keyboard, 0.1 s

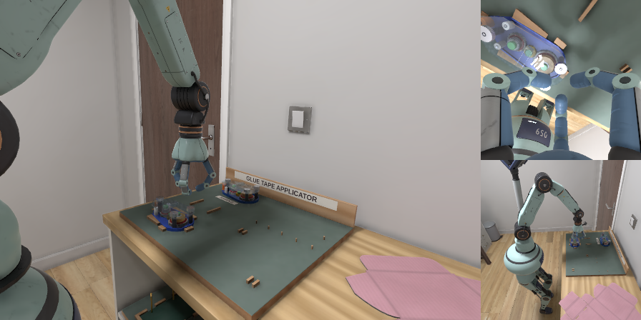R -125 245 651, -1 100 -1, 81 0 -58, 28, tips 0 -22 133, 19 11 132, -19 12 133. Base. Camera 357, 1 23 97, 100 -4 0

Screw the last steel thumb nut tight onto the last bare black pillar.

> r12 x1
